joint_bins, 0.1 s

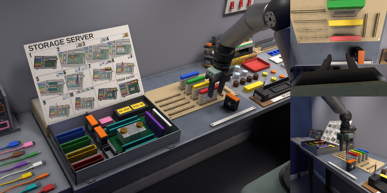R joints -15 30 -29 108 21 46 -28, 528 -63 93, 2 1 -100, 6 -100 -1, 46. Torso joints 533. Camera -227 790 825, 68 -46 -57, -53 -85 4

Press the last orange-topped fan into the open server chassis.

137 129 128 128 127 128 119 107 128
